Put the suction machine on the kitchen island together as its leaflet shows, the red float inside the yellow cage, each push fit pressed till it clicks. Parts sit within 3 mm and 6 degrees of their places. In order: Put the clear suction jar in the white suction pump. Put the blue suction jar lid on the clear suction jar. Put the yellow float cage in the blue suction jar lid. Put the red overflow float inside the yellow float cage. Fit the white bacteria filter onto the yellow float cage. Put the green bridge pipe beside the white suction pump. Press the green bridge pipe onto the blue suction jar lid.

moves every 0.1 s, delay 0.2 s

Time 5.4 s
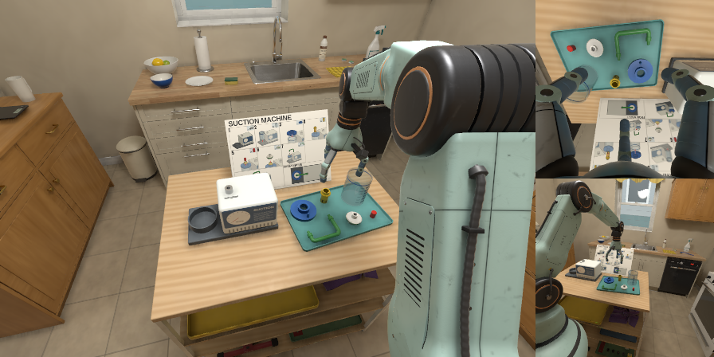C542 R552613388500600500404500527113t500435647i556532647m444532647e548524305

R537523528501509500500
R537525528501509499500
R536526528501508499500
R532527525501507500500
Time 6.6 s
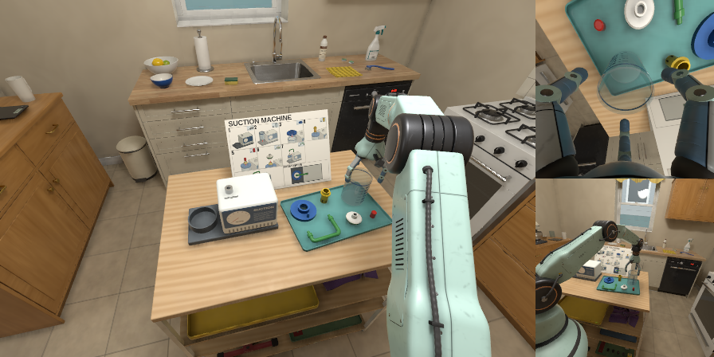C542 R586639413500600500415500553113t500435647i556532647m444532647e565555332

hold
R500500500
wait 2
R499499501
R499501502
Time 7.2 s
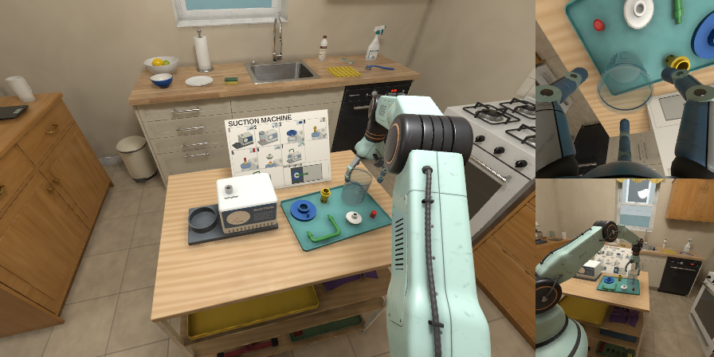C542 R585639413500600500415500553113t500435647i556532647m444532647e565555332

R500509502
R500517501
R500518500
R500514499
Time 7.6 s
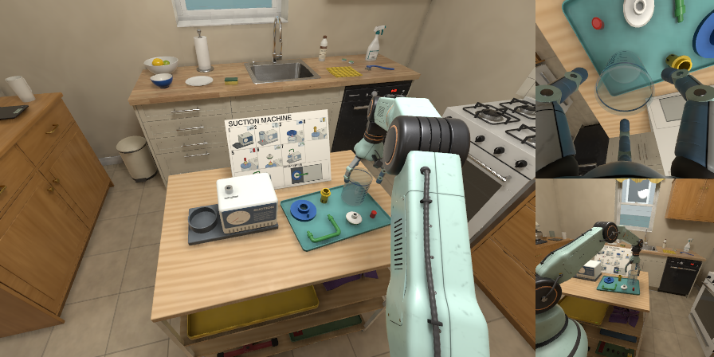C542 R585642414500600500415500553113t500435647i556532647m444532647e565556333

R500508500
hold
hold
hold
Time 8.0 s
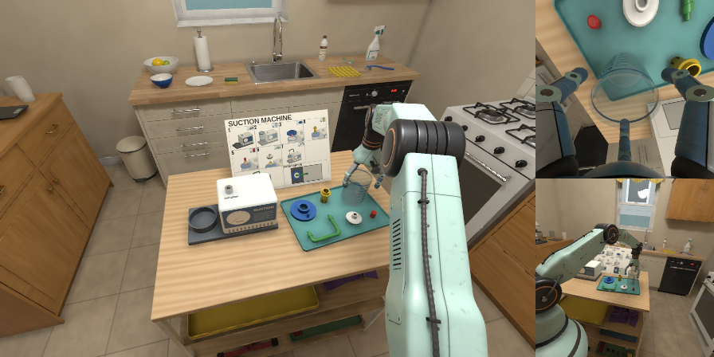C542 R585647414500600500415500553113t500435647i556532647m444532647e565558334

Rt500513500i490495500m510495500
hold
Ri490494500m510495500
Rt500505500i490494500m510494500
Ri490494500m510494500
Rt500503500i500500499m499500500
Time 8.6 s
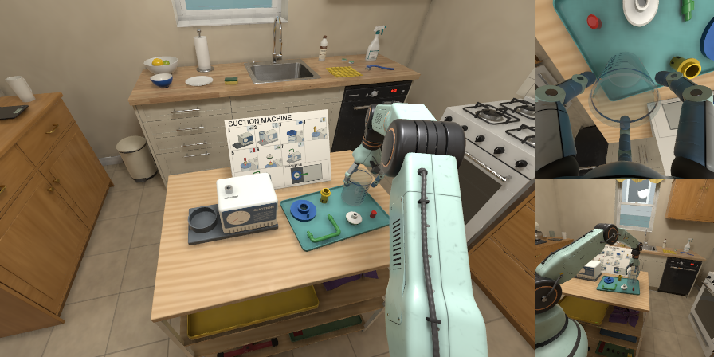C542 R585647414500600500415500553091t500447647i547527647m453527647e565558334

Rt500500499i492496499m508496499
Rt500515498i474486494m526486494
Rt500528494i459477485m541477484
Rt500532493i457476482m543476482
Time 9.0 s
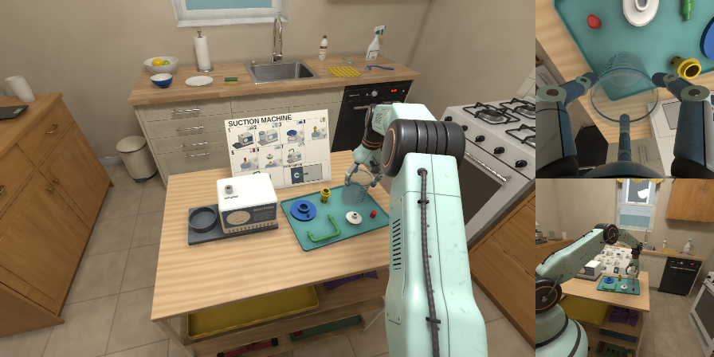C542 R585647414500600500415500553086t500448647i543525646m456525647e565558334

hold
R500500500m542477483
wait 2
R499490500
R497479499
R489468497
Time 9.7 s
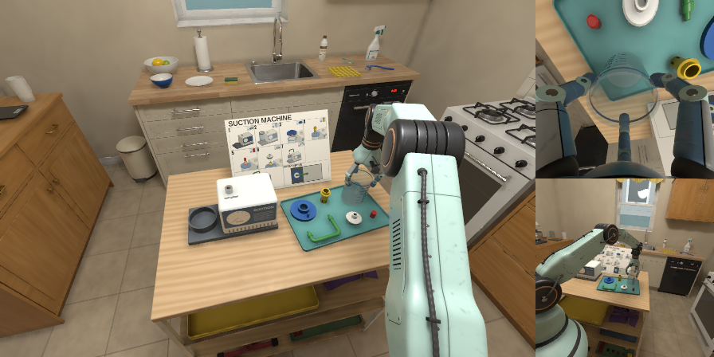C542 R585646414500600500415500553082t500449646i542523646m458523646e565558334

R480461495
R470459493500501500500
R464463492
R460467491
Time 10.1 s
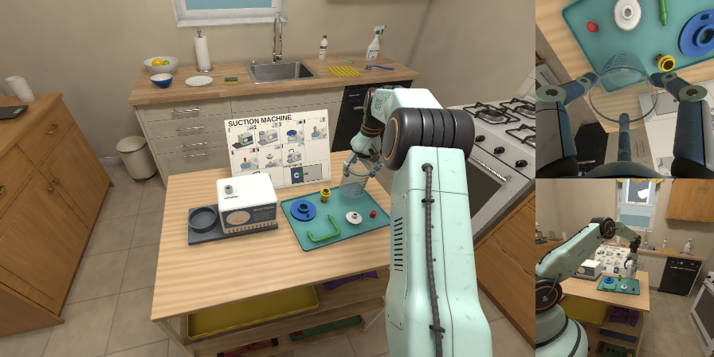C542 R579632412500600500415500553082t500449646i542523646m458523646e562551330

R458470490
R455472489499501500500
R454475490
R453477489500501501500
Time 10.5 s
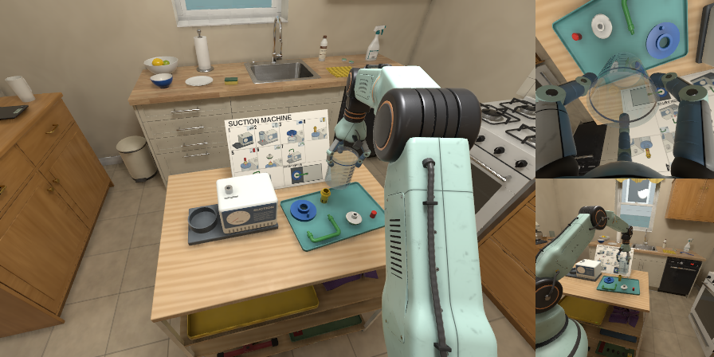C542 R561618408501600500416500554082t500449646i542523646m458523646e553541324

R452478489500501501500
R451480488
R450482489500501500500
R450484489
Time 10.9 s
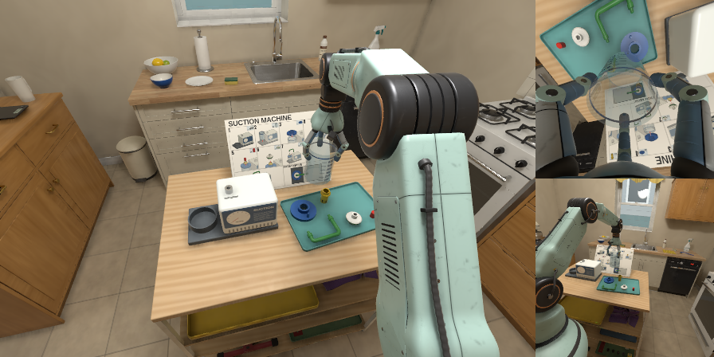C542 R543609404500600500417500555082t500449646i542523646m458523646e544534318

R451485488499501501500
R450486488499501501500
R449488489500501500500
R449490488500501500500
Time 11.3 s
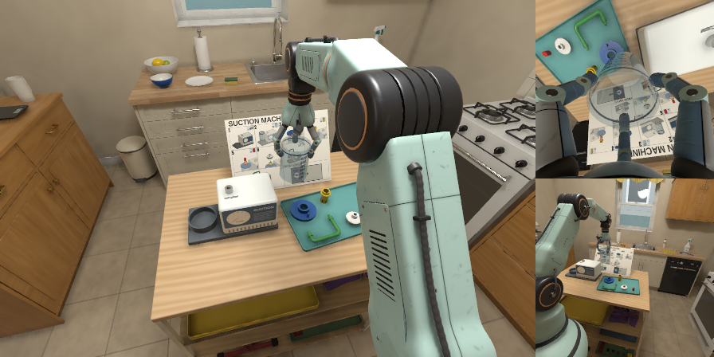C542 R521602398500600500417500557082t500449646i542523646m458523646e536531314

R448491488500501501500
R449493488
R449494488500501501500
R449497488
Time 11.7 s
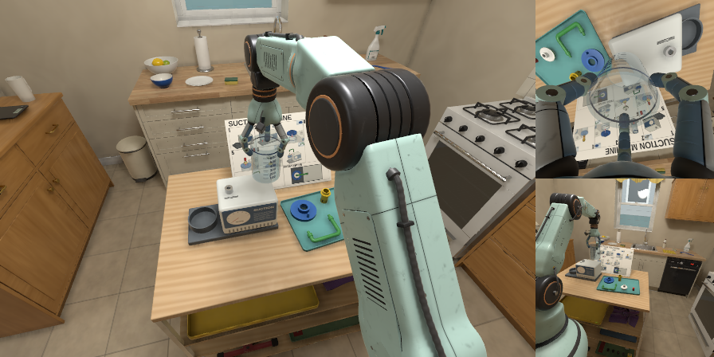C542 R498597393501600500419500558082t500449646i542523646m458523646e527532312

R448499488500501500500
R448501488
R448504488500501501500
R449509488
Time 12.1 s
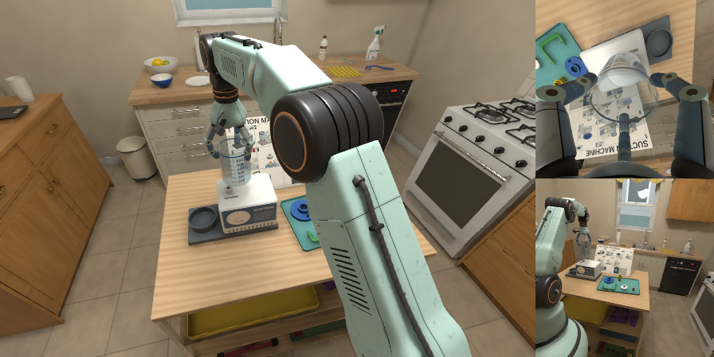C542 R476595388501600500419500559082t500449646i542523646m458523646e517536312

R450513488
R456521490500501500500
R463529492m541476483
R477536495
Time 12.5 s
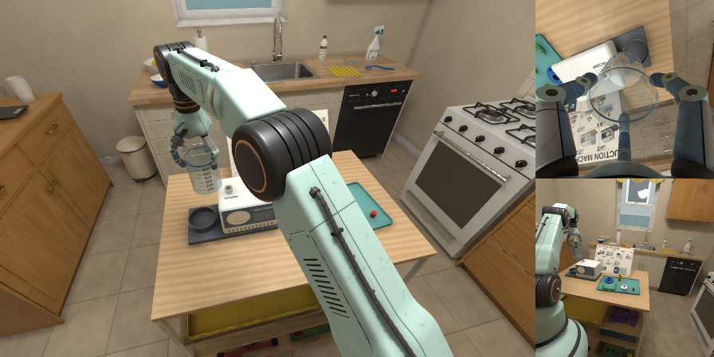C542 R451600382500600500420500560082t500449646i542523646m458523646e505545313

R490540498500501501500
R498544499
R500543499
R500535500i459476483
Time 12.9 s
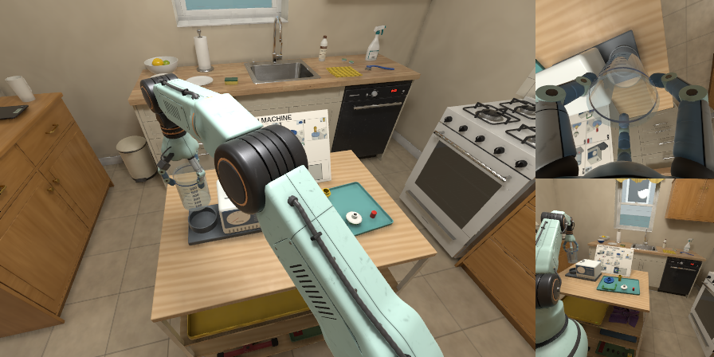C542 R442617380501600500421501561082t500449646i542523646m457523646e498552314

R500523500
R501512500
hold
hold
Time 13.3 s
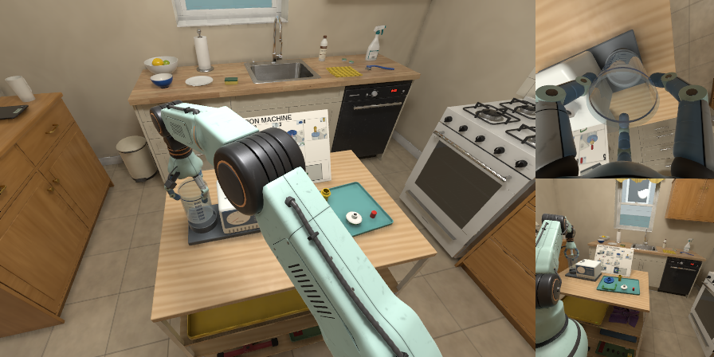C542 R442631380500600500421500561082t500449646i542523646m458523646e497553315

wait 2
R500503501500499500500
R501508502499498500500
R501510502499497499500
R501509502500496499500
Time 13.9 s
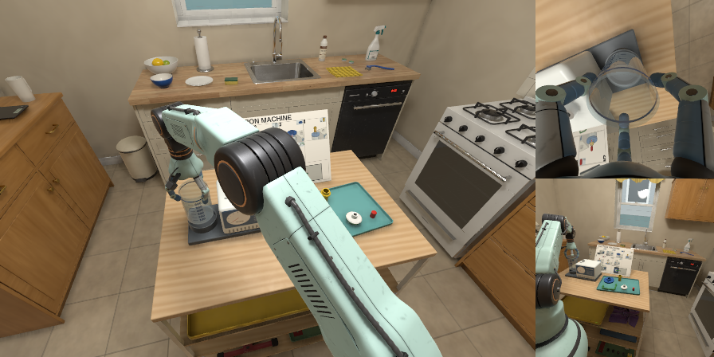C542 R442631380500600500421500561082t500449646i542523646m458523646e497554315

R500509501
R500510500
R500513500
R500514500
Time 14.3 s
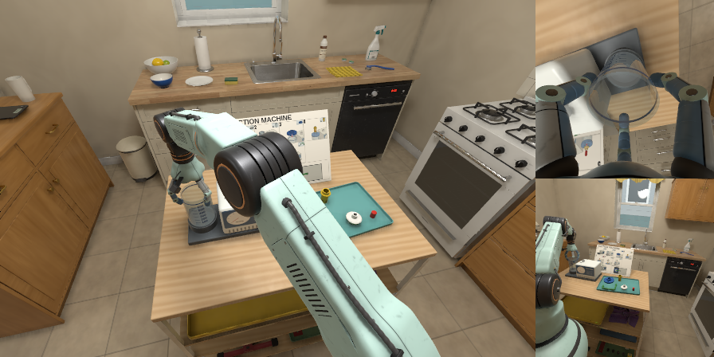C542 R442636381501600499418501557082t500449646i542523646m458523646e497556316

R500513500
R500510500
R501506500
hold
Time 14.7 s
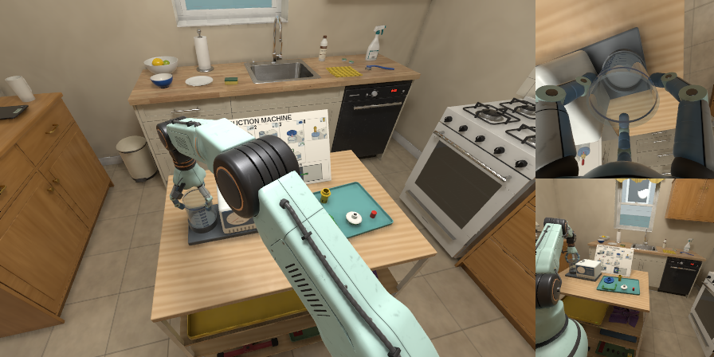C542 R442642381501600499418501557082t500449646i542523646m458523646e496558317

hold
R500502500t500524496i468481490m532481490
Rt500508500i488493499m512493499
Rt500499500i501500500m499500500
Rt500497500i503502500m497502500
Rt500495500i504502500m496502500
Rt500488500i512508500m489507500
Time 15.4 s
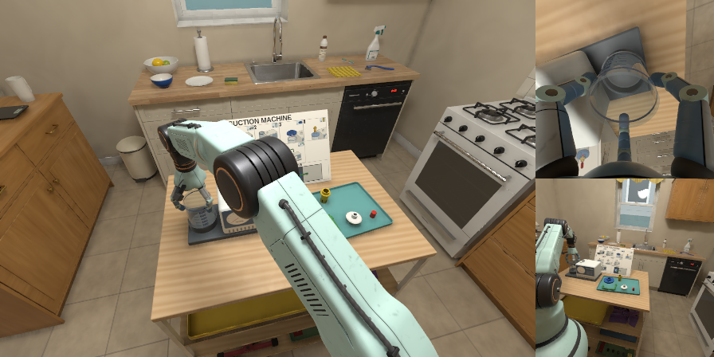C542 R442643381501600499418501557084t500448647i543523647m457523647e496558317

Rt500491500i510507500m490507500
Rt500496500i507505500m494505500
Ri501502500
hold
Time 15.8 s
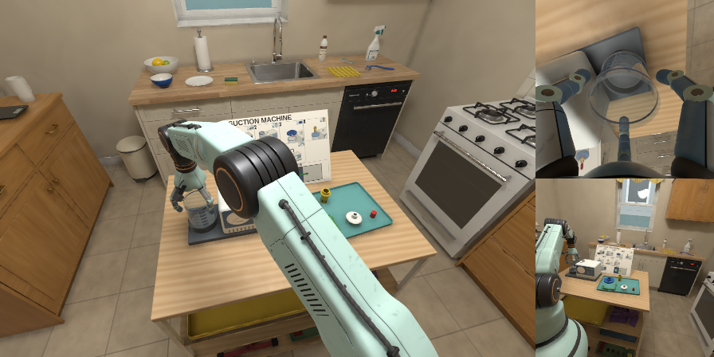C542 R442643381501600499418501557101t500439647i550528647m450528647e496559317

R500499500
R500494500
R500489500
R500483500
R500480500499500500500
